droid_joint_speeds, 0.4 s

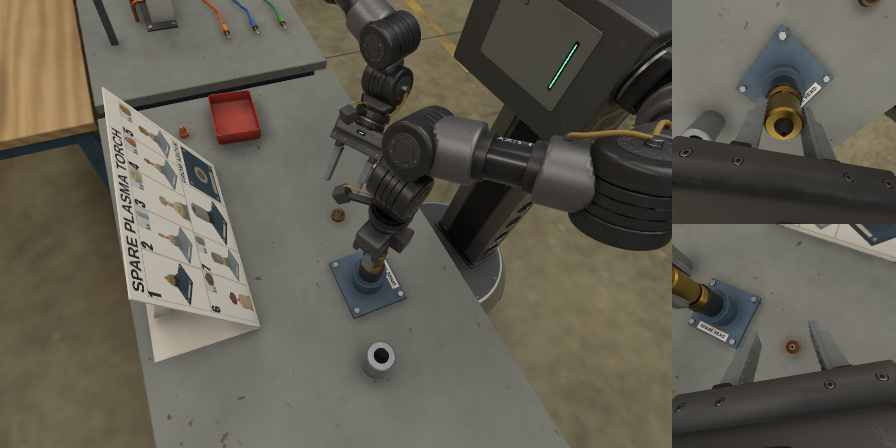R joints 96 13 -101 118 -68 -37 -17, 529 -8 977, 55 30 -77, 48 -88 0, 56. L joints 106 18 -113 92 -71 15 94, 556 159 967, 0 0 -100, -94 -35 0, 38. Torso joints 737. Camera 849 409 1629, -33 -43 -84, -86 50 8

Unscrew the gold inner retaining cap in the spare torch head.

[0.00, 0.00, 0.00, 0.00, 0.00, 0.00, 0.00, 0.49, -0.01, 0.00, 0.03, 0.00, -0.03, -0.02, 2.08, 1.00, 0.000]
